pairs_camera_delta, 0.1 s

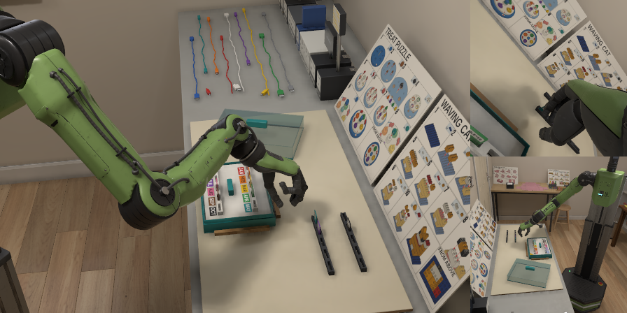R 119 102 1446, 17 92 34, 97 -21 8, 17, tips 15 31 125, 24 63 125, 7 63 125, -10 40 66. Base. Camera 1789, -5 -83 -55

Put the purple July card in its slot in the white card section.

position x=+44 y=+18 z=-19 rotation rx=-4.8 ry=+2.4 rz=+2.2 grip=-1 thumb thumb_x=+0 thumb_y=+0 thumb_z=+0 index index_x=+0 index_y=+0 index_z=+0 middle middle_x=+0 middle_y=+0 middle_z=+0 ring ring_x=+0 ring_y=+0 ring_z=+0 | base forward=+0 left=+0 turn_left=+0.0
